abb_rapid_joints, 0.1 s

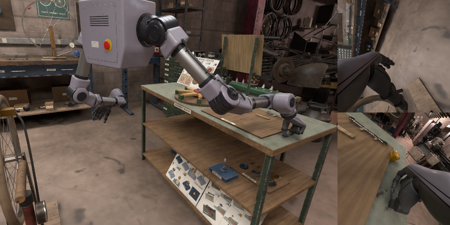R joints 12 44 68 32 -50 18, 501 -658 797, 1 -1 -100, 88 -48 2, 2, tips 15 33 107, 22 57 109, 5 43 65, -12 41 57, -27 39 53. L joints -20 12 95 -24 -95 69, 189 445 667, -52 1 -85, -22 -97 12, 96, tips 15 12 123, 26 -105 124, 5 -106 125, -16 -106 122, -40 -102 103. Torso joints 433. Base. Camera -614 -776 1232, 74 58 -33, 63 -78 4
T_ROB_R: MoveAbsJ [12.4,43.8,68.3,31.6,-49.9,18.3], vmax, fine, tool0;
T_ROB_R: g_MoveTo 1.7;
T_ROB_R: Set_thumb [15.3,33.4,107.4];
T_ROB_R: Set_index [21.7,56.6,109.0];
T_ROB_R: Set_middle [5.0,43.5,64.6];
T_ROB_R: Set_ring [-11.6,41.4,56.9];
T_ROB_R: Set_little [-27.4,38.7,52.5];
T_ROB_L: MoveAbsJ [-19.8,12.0,94.7,-24.3,-95.0,69.3], vmax, fine, tool0;
T_ROB_L: g_MoveTo 96.0;
T_ROB_L: Set_thumb [15.0,12.0,123.1];
T_ROB_L: Set_index [25.9,-105.4,124.4];
T_ROB_L: Set_middle [5.0,-106.2,125.3];
T_ROB_L: Set_ring [-16.1,-106.4,121.7];
T_ROB_L: Set_little [-39.7,-102.0,103.2];
Set_torso [432.8];
Set_base [0.0,0.0,0.0];

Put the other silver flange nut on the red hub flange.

T_ROB_R: MoveAbsJ [12.2,44.4,69.3,31.9,-50.8,18.8], vmax, fine, tool0;
T_ROB_R: g_MoveTo 0.0;
T_ROB_R: Set_thumb [16.5,37.6,106.3];
T_ROB_R: Set_index [21.8,53.3,107.7];
T_ROB_R: Set_middle [5.0,44.5,63.0];
T_ROB_R: Set_ring [-11.5,41.5,56.7];
T_ROB_R: Set_little [-27.4,39.5,50.7];
